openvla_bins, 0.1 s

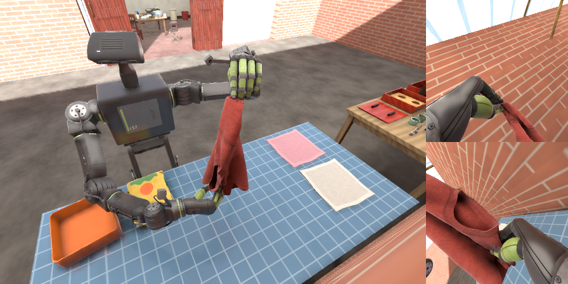R 18 149 673, 54 -55 64, 84 37 -40, 0, tips 15 38 125, 22 50 125, 5 48 126, -13 47 122, -27 49 109. L 56 -113 468, -7 96 -28, 4 29 96, 0, tips 14 -38 126, 21 -52 126, 4 -53 126, -12 -47 122, -27 -49 109. Base. Camera 1607, 0 -74 -68

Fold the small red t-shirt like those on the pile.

124 127 124 121 127 129 0 128 128 128 128 128 128 128 128 128 128 128 128 128 128 128 133 127 131 128 128 128 1 128 128 128 128 128 128 128 128 128 128 128 128 128 128 128 128 128 128
